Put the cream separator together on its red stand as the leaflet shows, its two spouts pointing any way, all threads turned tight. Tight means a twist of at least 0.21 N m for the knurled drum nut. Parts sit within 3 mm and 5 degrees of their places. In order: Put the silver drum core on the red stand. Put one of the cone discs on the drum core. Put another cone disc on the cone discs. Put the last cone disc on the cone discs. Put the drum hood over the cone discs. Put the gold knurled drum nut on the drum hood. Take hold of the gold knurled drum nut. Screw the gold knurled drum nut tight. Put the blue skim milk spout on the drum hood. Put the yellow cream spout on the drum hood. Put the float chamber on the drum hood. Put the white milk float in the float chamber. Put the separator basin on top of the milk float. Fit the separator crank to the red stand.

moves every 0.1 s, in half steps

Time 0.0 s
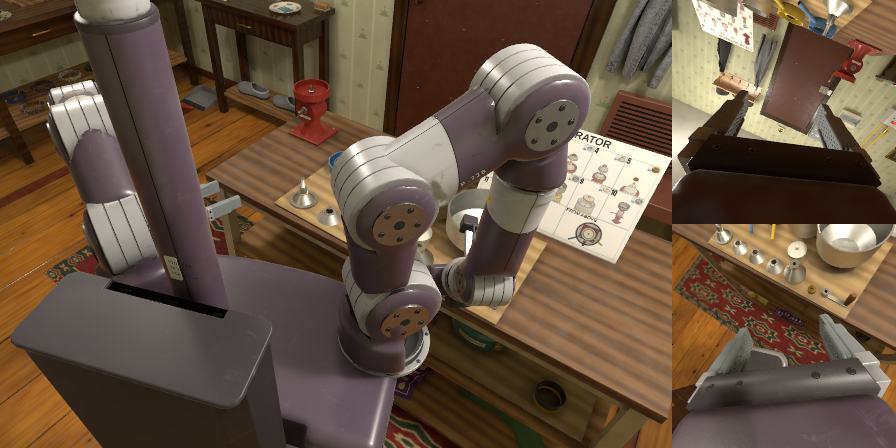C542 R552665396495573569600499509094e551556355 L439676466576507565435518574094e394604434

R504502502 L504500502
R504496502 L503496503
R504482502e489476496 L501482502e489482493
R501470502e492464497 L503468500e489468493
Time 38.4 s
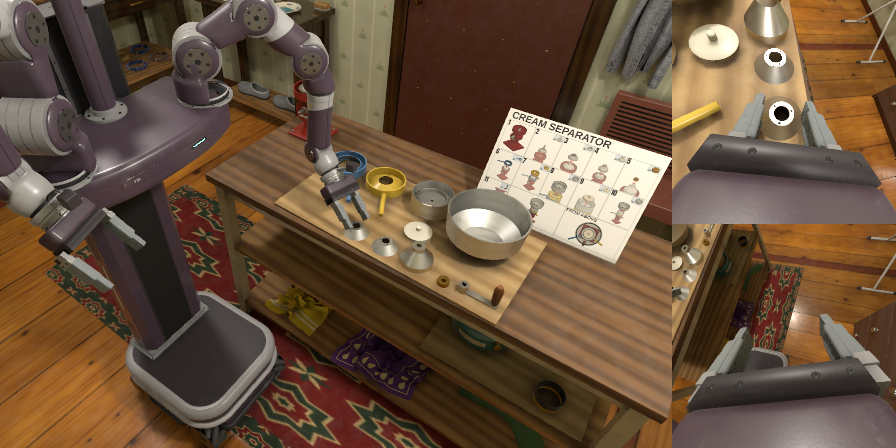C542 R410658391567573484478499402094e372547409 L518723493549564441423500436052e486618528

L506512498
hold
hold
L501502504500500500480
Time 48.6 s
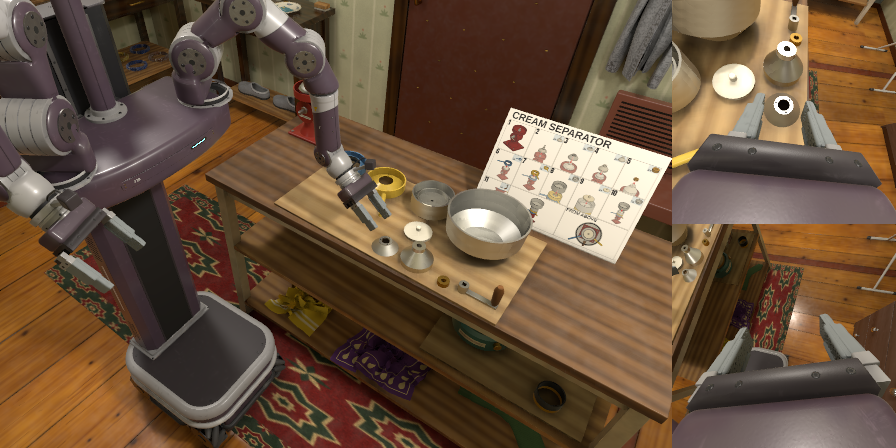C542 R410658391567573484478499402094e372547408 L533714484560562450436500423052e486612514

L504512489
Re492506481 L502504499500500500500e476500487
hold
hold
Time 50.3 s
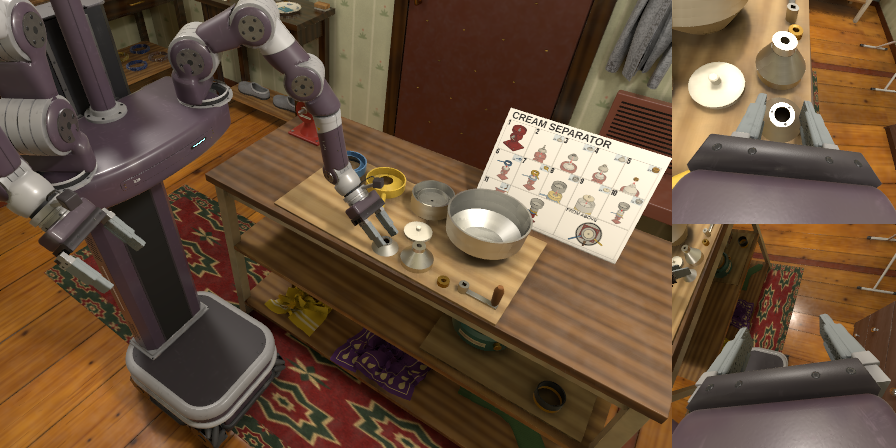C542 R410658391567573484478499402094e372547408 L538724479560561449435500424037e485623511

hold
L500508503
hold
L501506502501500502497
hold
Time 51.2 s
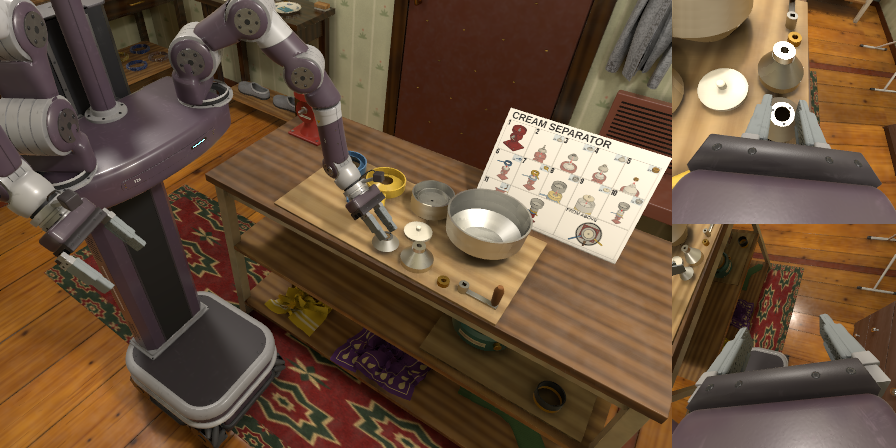C542 R410658391567573484478499402094e372547408 L538718480560562450436500423034e485618511

L483434551499492498500
L477440578500486500500
L471454596498480501500
L469462603498474501500
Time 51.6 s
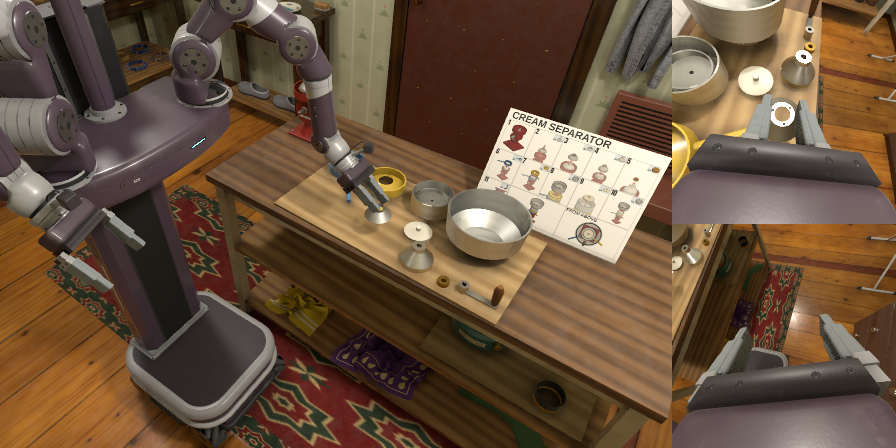C542 R410658391567573484478499402094e372547408 L533707494565562455443500418034e481605519

L469464605500472500500
L467464607500472500500
L466464605500472500500
L466464608500470500500
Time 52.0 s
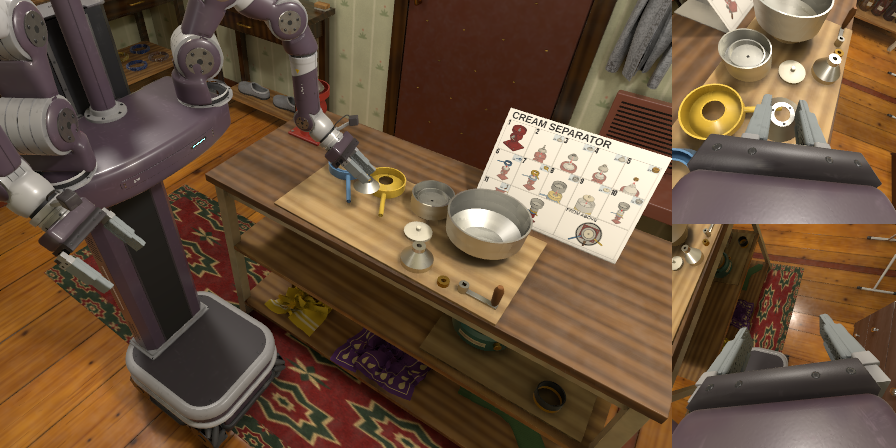C542 R410658391567573484478499402094e372547408 L524697517573561471464500407034e473596531

L467464607500468500500
L466464608500468500500
L466464608500466500500
L466464608500466500500
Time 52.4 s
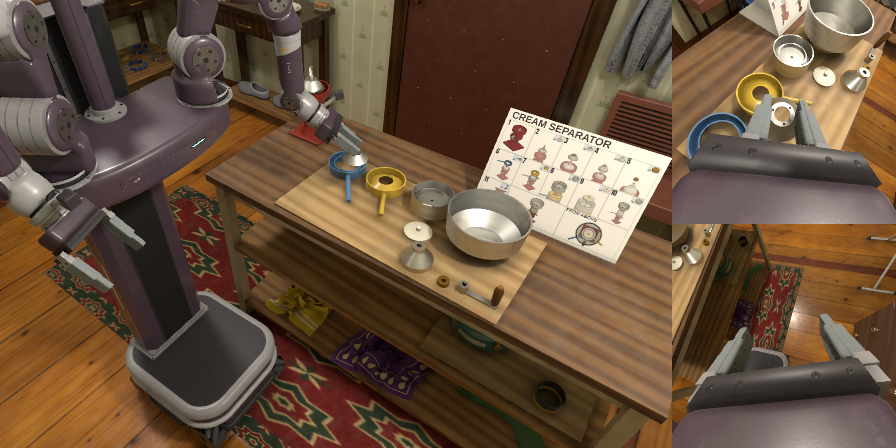C542 R410658391567573484478499402094e372547408 L516689539578561489486499401034e464587540

L466464608500466500500
L466464608500466500500
L464464609501466502500
L463464608501466502500
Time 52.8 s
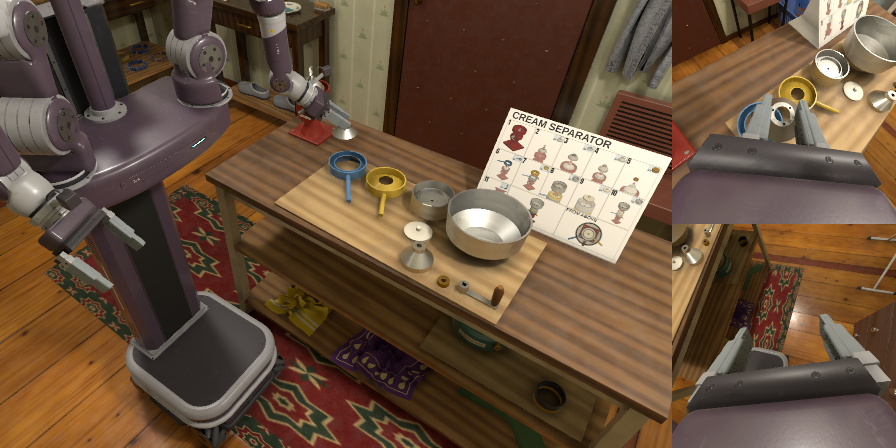C542 R410658391567572484478499402094e372547408 L508680561579561507510500400034e455580546

Re491504484 L463462608500466500500e449460499
L462462609500468500500
L463462608501468502500
L463462608501470502500
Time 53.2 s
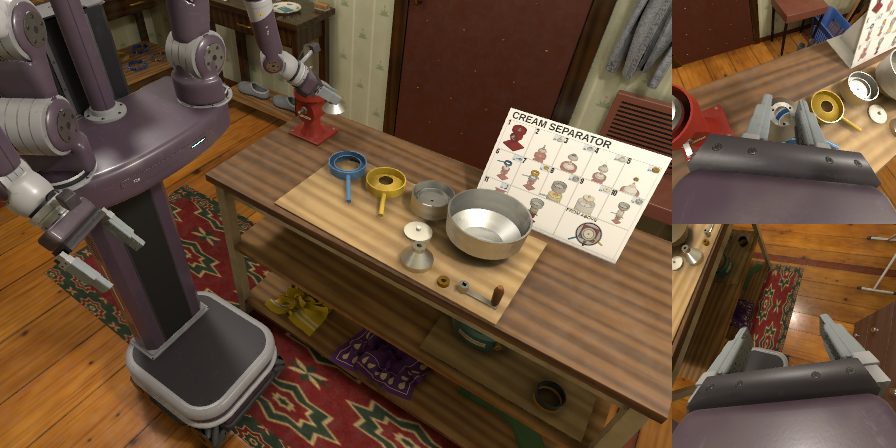C542 R410658391567572484478499402094e372547408 L500672582575561525532500405034e447574549

L463464608500470500500
L462464606500472500500
L462464606500472500500
L460466607501474502500
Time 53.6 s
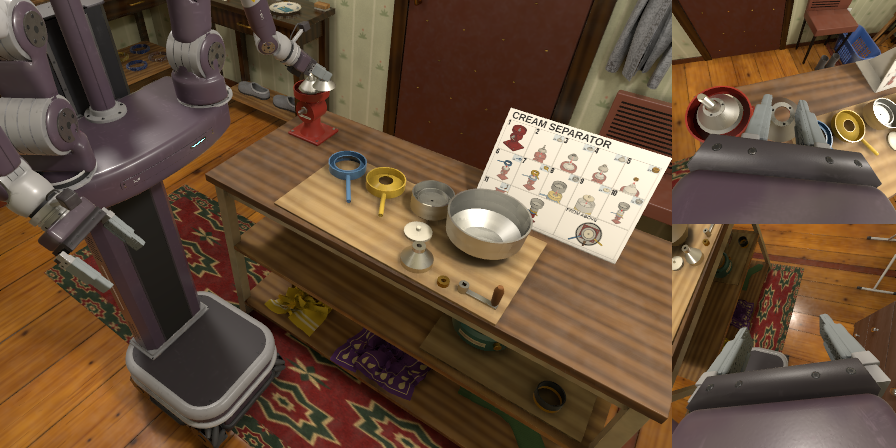C542 R410658391567572484478499402094e372547408 L491664603569561539549499413034e442569553

L459472609501476502500
L460482607501476502500
L464490599500478500500
L472498579500484500500
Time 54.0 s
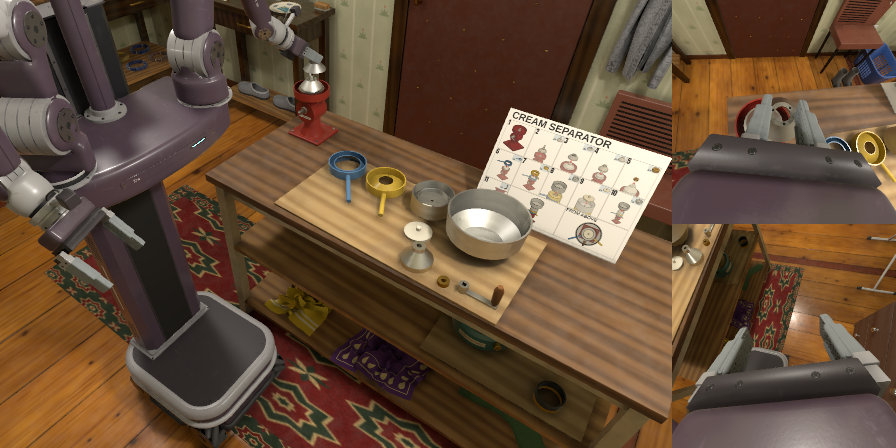C542 R410658391567572484478499402094e372547408 L483660624562561548562499421034e439569559

L480502557501490502500
L490502532501494502500
L498502513
hold
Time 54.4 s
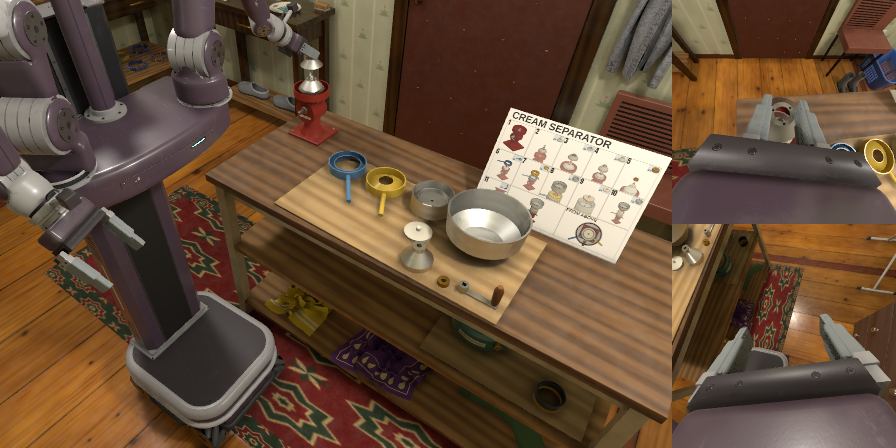C542 R410658391567572484478499402094e372547408 L481660629560562551564500424034e438570562

hold
L503522500500498500500
L502540499
L502552499
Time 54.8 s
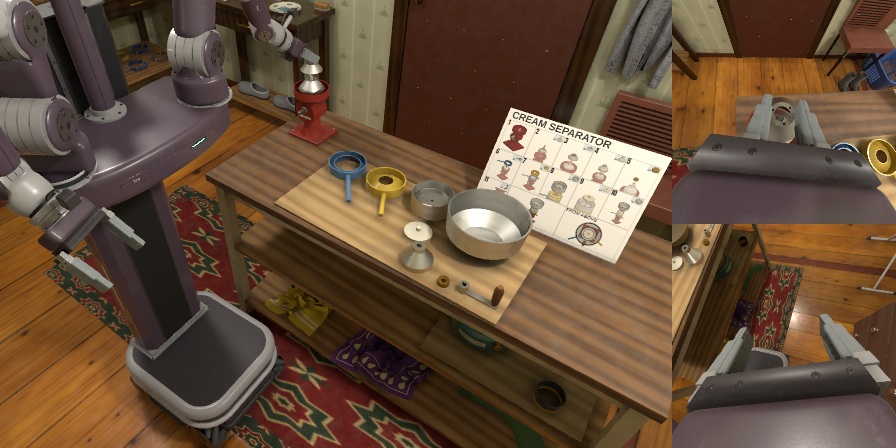C542 R410658391567572484478499402094e372547408 L481664628560562551565500424034e438573563

L501552502
L503544503
L501536502501500502500
L501528502
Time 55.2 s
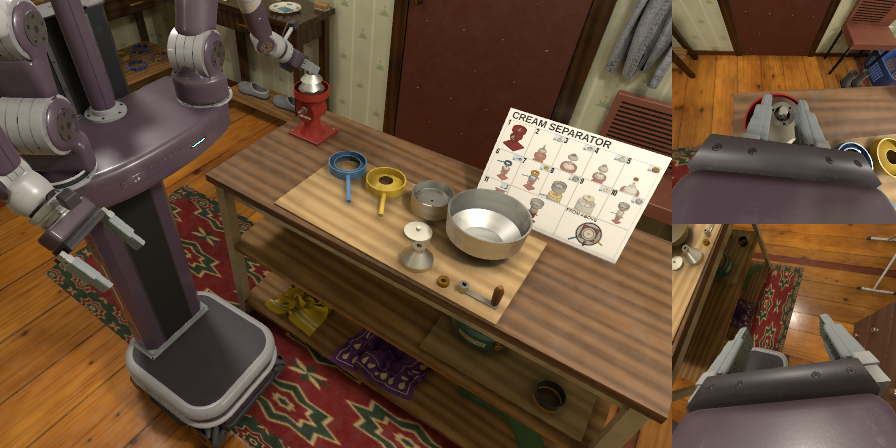C542 R410658391567572484478499402094e372547408 L481673628560562551565500424034e439580566

L501524502
L503524503
L503522503
L503516503
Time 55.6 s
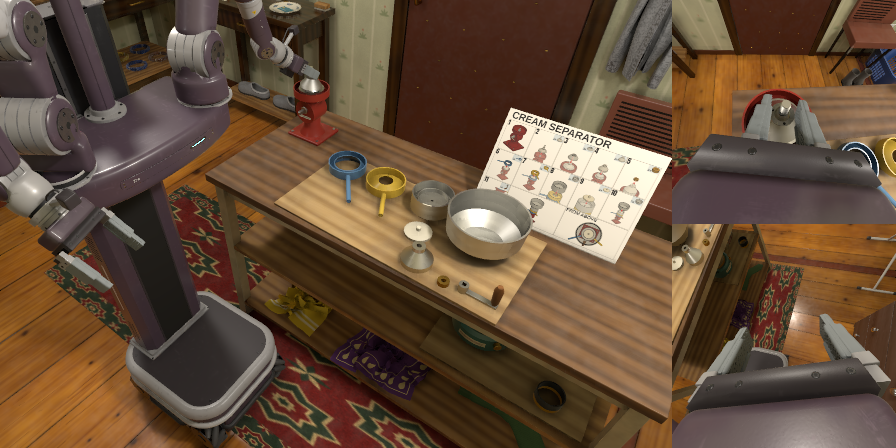C542 R410658391567572484478499402094e372547408 L481677628560561552565500424034e439583567

hold
hold
hold
L504506502500500500518
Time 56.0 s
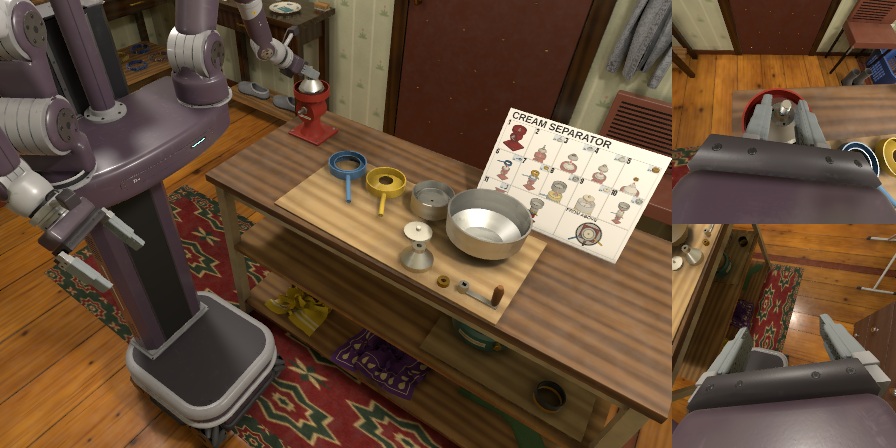C542 R410658391567572484478499402094e372547408 L481677628560561552565500424034e439584567

hold
hold
hold
hold
hold
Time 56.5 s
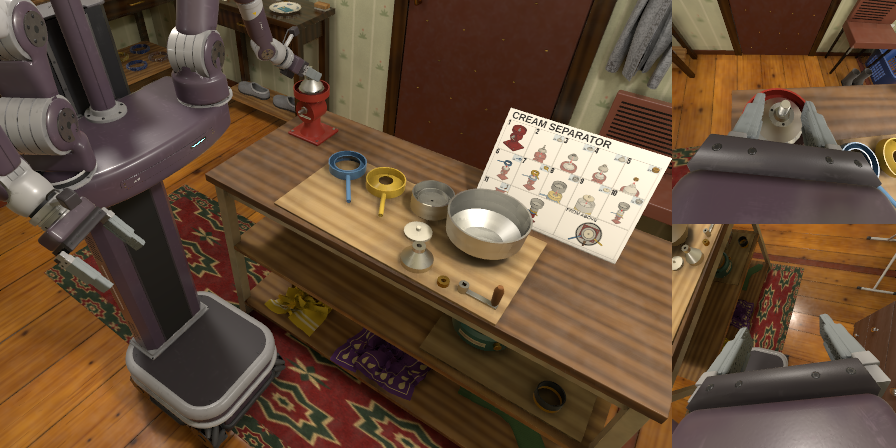C542 R410658391567572484478499402094e372547408 L481677628560561552565500424052e439584567

L489488493
L477470483
L473458465
L479460447498504501500
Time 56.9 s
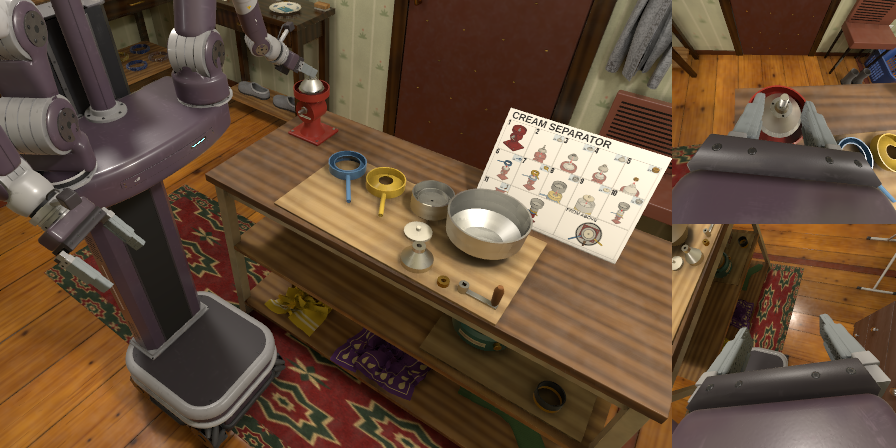C542 R410658391567572484478499402094e372547408 L477672624560561552565501424052e436577563

L506482427500512500500
L538508412499518498500
L556524405499524498500
L559528403500528500500
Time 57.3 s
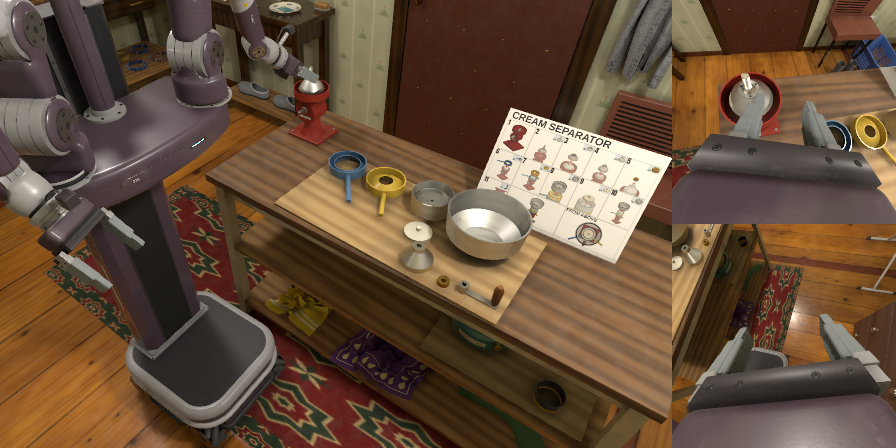C542 R410658391567572484478499403094e372547408 L482670606565561545556500417052e438573556

L558526401500530500500
L558524401499530498500
L556526399499530498500
L558526398500532497500
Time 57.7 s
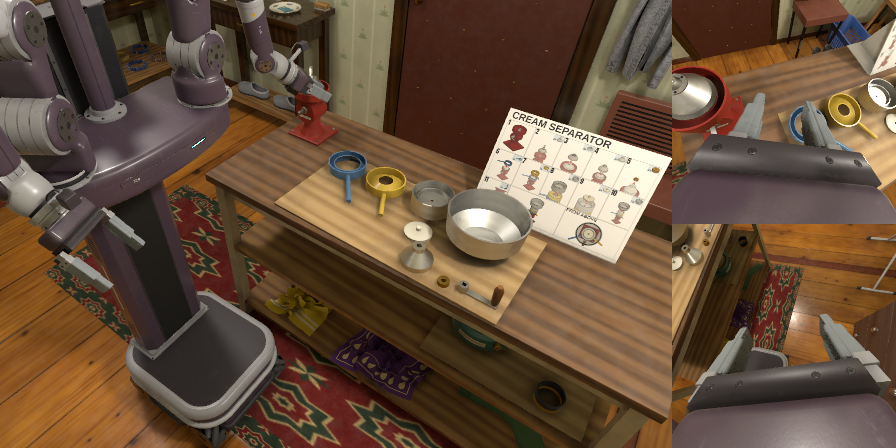C542 R410658391567572484478499402094e372547408 L494675585573561531538500408052e444575551

L558526401500534497500
L556526399499534498500
L555526398499536498500
L555526398499536498500e543512479
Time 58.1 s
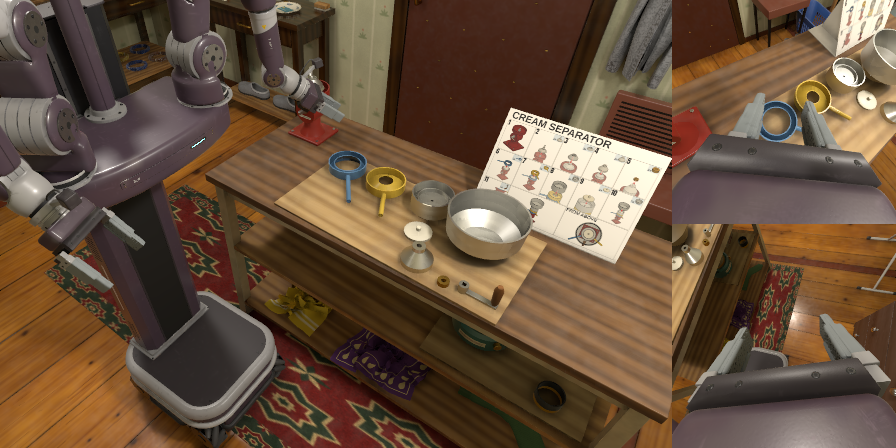C542 R410658391567572484478499402094e372547408 L505679564579560513516501401052e451579546

L555526398497536497500
L555526398497536497500
L554526396499536498500
L552524398499536498500
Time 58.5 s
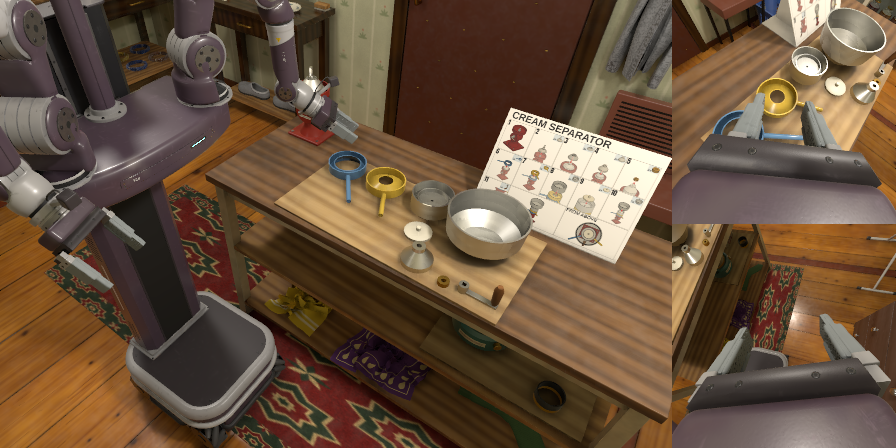C542 R410658391567572484478499402094e372547408 L516684543580559493491500400052e461583541

L552524398499534498500
L552524398499534498500
L551524399499532498500
L551524399497530497500
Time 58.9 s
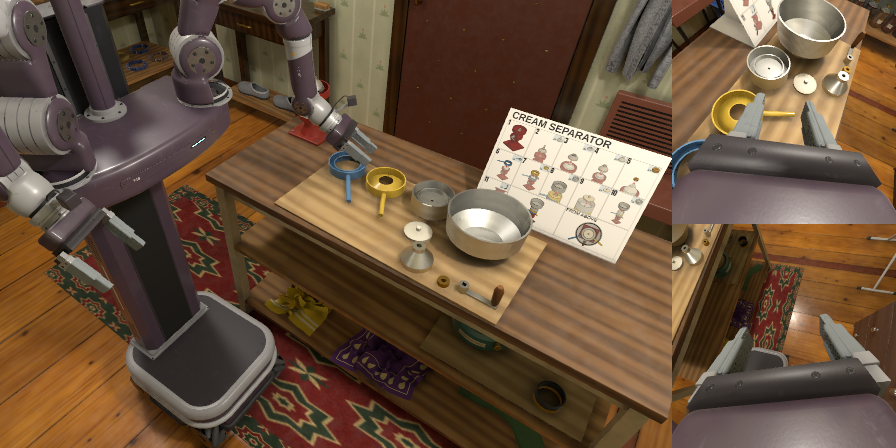C542 R410658391567573484478499402094e372547408 L527689522577559474468500405052e471588533

L549522400497528497500
L549522400499528498500
L549522400499526498500
L549524400499526498500
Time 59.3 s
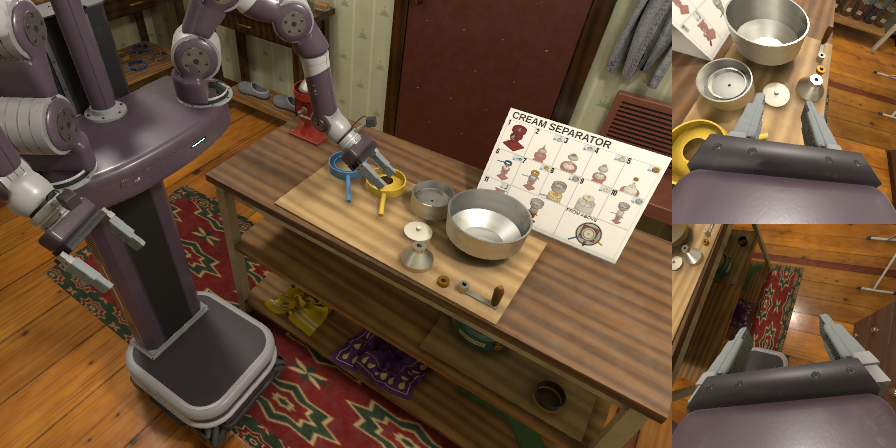C542 R410658391567573484478499402094e372547408 L538693501571558459450500413052e479595523

L549528403499524498500
L547534404497522500500
L544542410497518500500
L541550418499516498500
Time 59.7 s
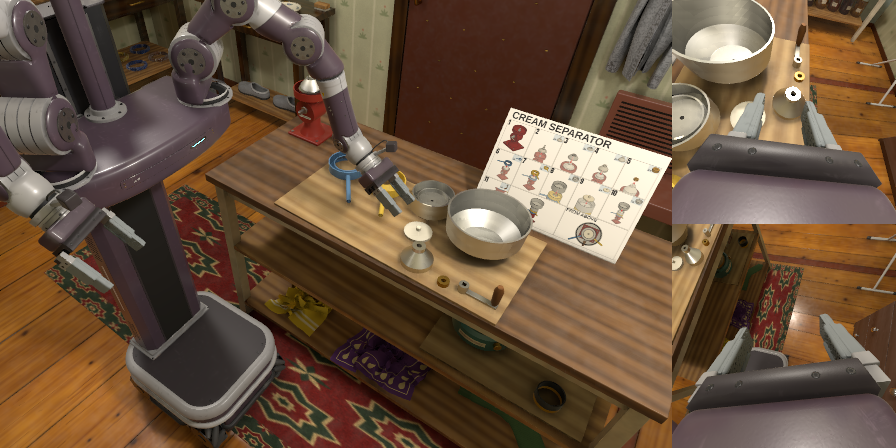C542 R410658391567573484478499402094e372547408 L548700481564557448437499422052e486604512

L532550436499512498500
L522540455499508498500
L512524477499504498500
L506512492499502498500
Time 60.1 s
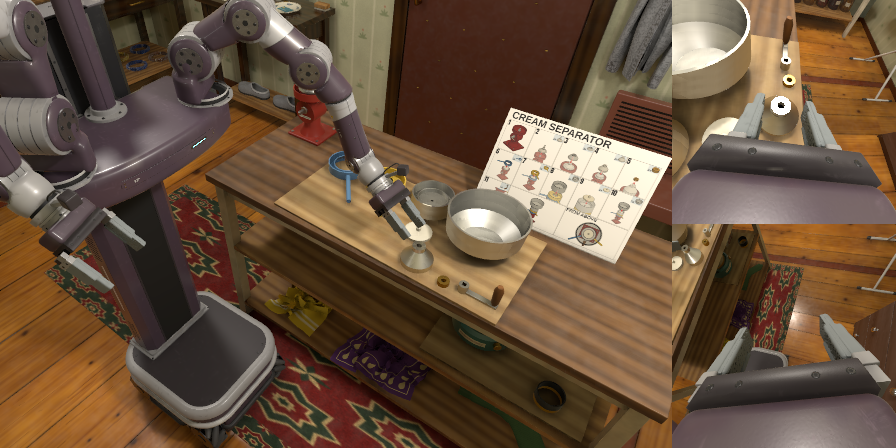C542 R410658391567573484478499402094e372547408 L553708470561557444432500426052e489614507

hold
hold
hold
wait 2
L510514494
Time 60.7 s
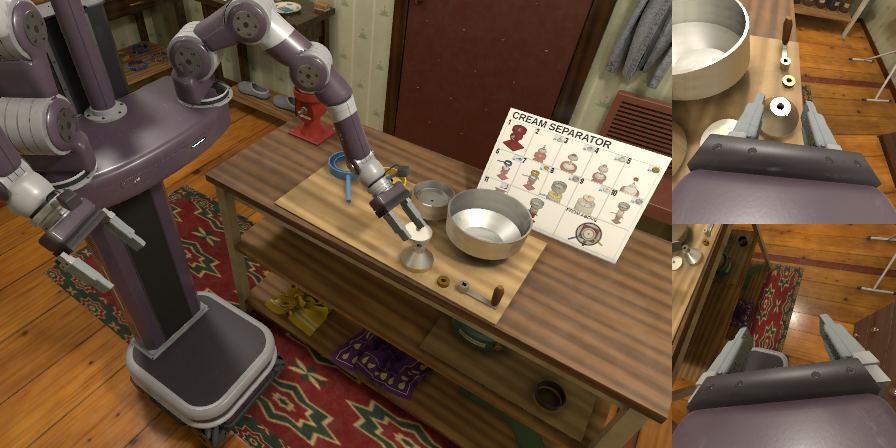C542 R410658391567573484478499402094e372547408 L554709470561556444432500427052e489615507

L519526489
L521530487
L518528487
L513526491
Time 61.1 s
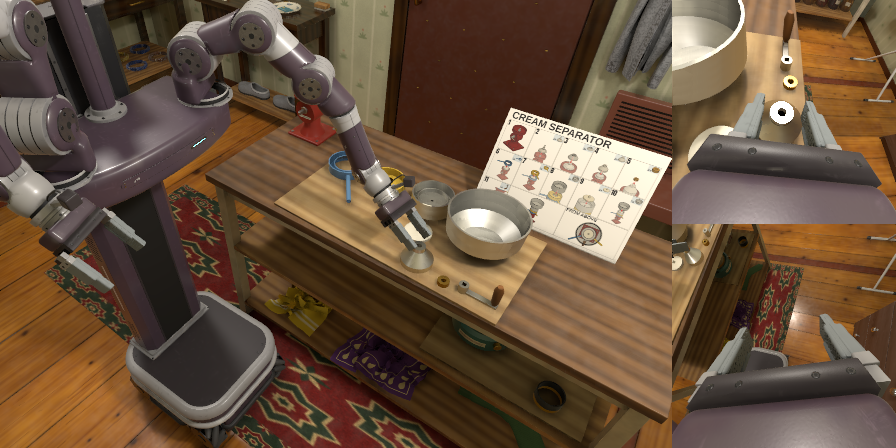C542 R410658391567573484478499402094e372547408 L558715467560556444432500427052e490622505

L509524495
hold
hold
hold
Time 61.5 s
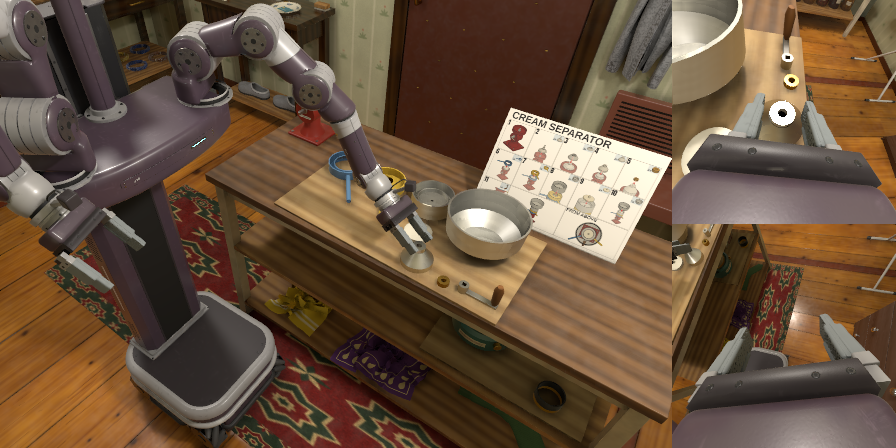C542 R410658391567573484478499402094e372547408 L558717466561556444432500427052e490625504

L501504502499500498460
L501504502499500498460
L501502504500500500460
L501502504500500500490
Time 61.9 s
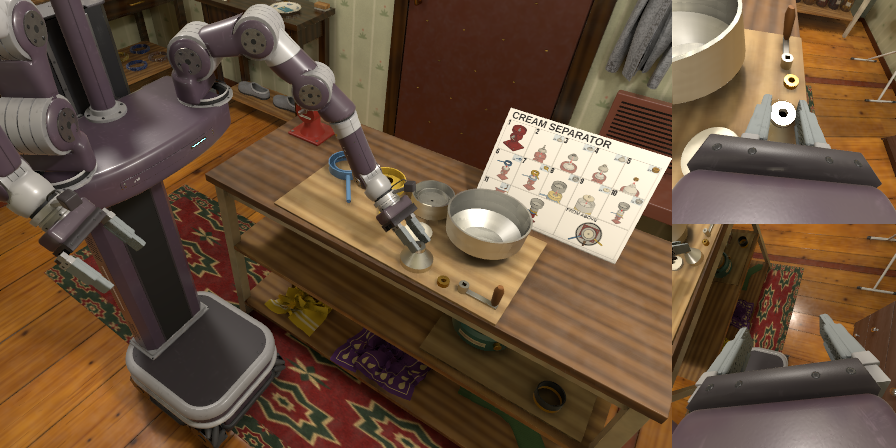C542 R410658391567573484478499402094e372547408 L558717466561556444432500427034e490625504

L503502503500500500490
L501502502500500500490
hold
hold
hold
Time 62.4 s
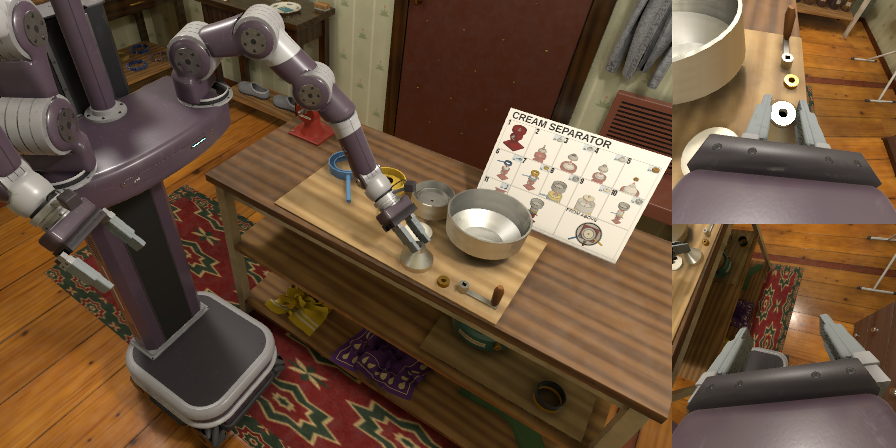C542 R410658391567573484478499402094e372547408 L558717466561556444432500427034e490625504

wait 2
L500478506
L498454510
L492434531500498500500
L479432555500494500500
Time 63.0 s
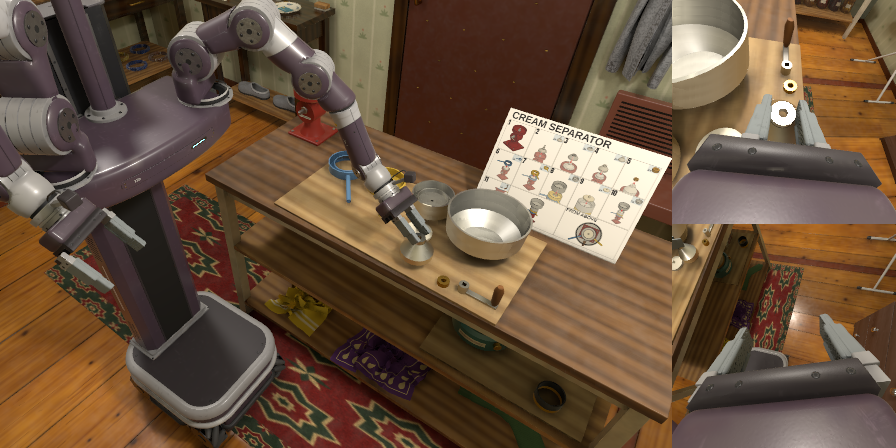C542 R410658391567573484478499402094e372547408 L557709469561556444433500426034e490616506

L468442580497488500500
L461456596497484500500
L458464604500480500500
L458466604500478500500
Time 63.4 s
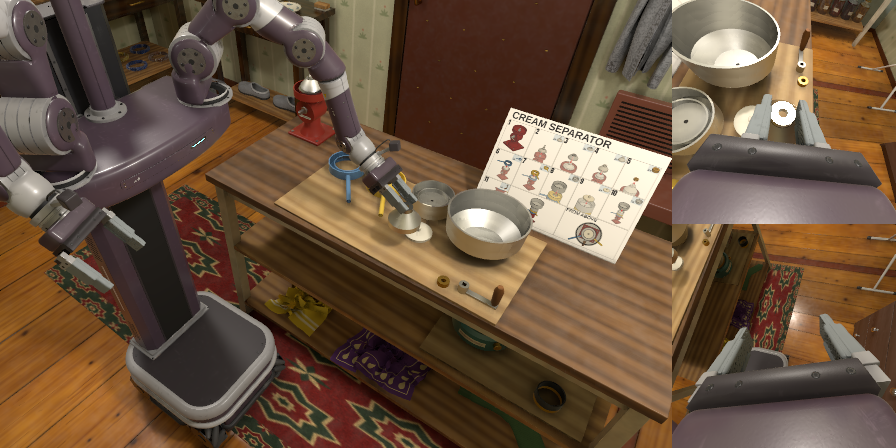C542 R410658391567573484478499402094e372547408 L549698487567556451441500419034e485603515

L459466606500478500500
L459464606500478500500
L457464607500476500500
L457466607500474500500
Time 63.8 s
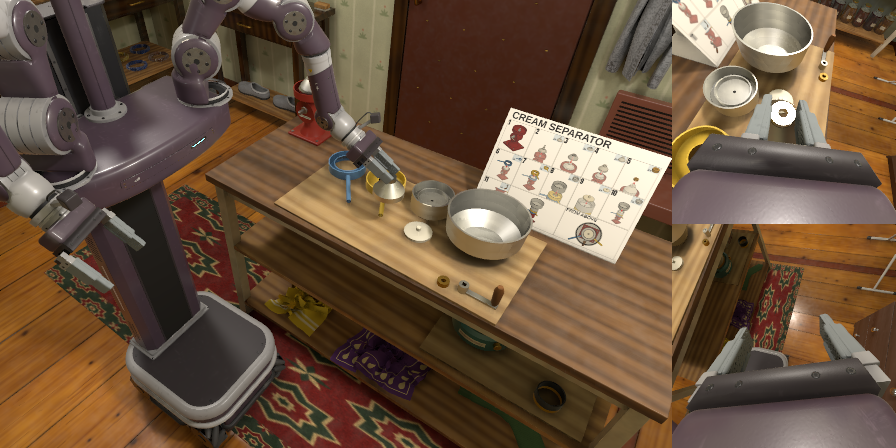C542 R410658391567573484478499402094e372547408 L539690508574556463456500410034e477593526

L457466607500472500500
L457466607500470500500
L456466609500470500500
L456466609500470500500
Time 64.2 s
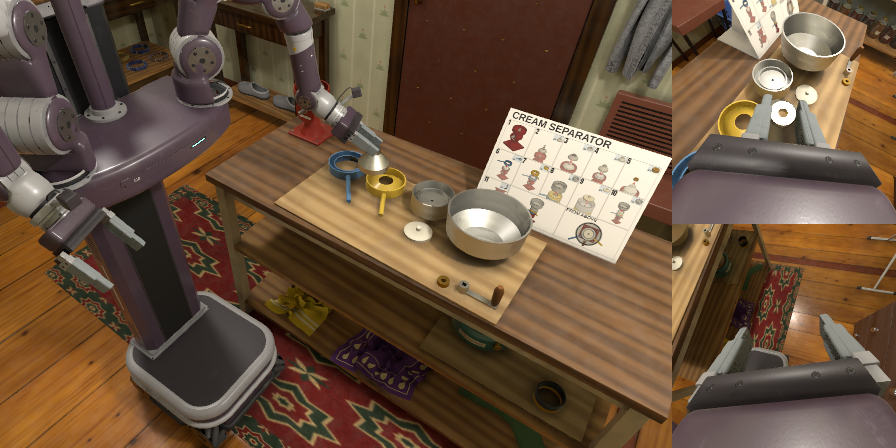C542 R410658391567573484478499402094e372547408 L529682529580556479475500403034e468584535

L456466609500468500500
L456466609500468500500
L456466609500468500500
L454466610500466500500
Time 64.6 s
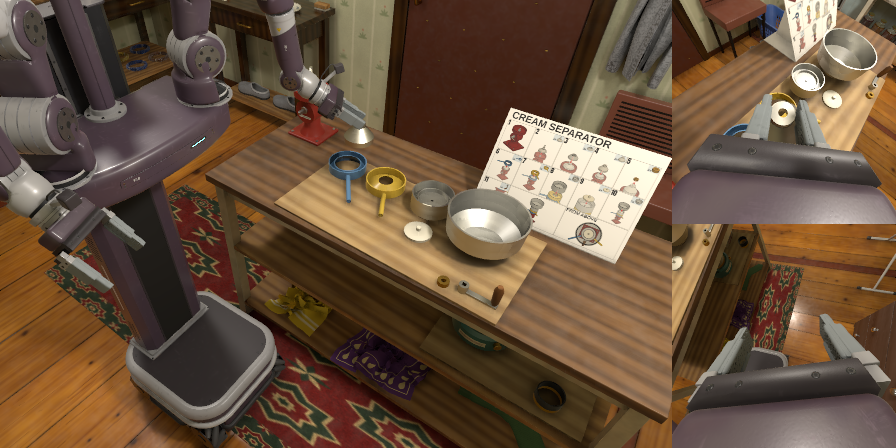C542 R410658391567573484478499402094e372547408 L519674551583556497497499400034e458577542

L454466610500466500500
L454464610500466500500
L454464610500466500500
L453466608501468502500
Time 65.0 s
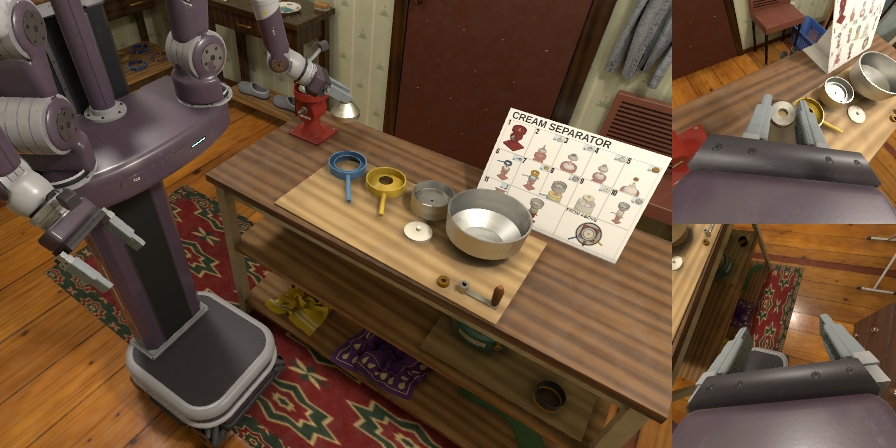C542 R410658391567572484478499402094e372547408 L509666573581556517521499402034e449570546

L452466610501468502500
L452464610500468500500
L452462610502470499500
L452464610503472500500
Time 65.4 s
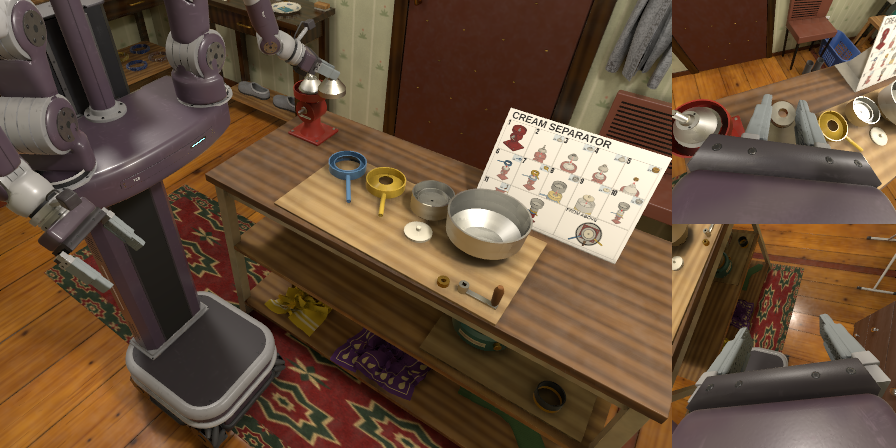C542 R410658391567572484478499402094e372547408 L498658594576556534541499409034e442566549

L450468611501472502500
L450476608500472500500
L450486608500474500500
L454494600500476500500
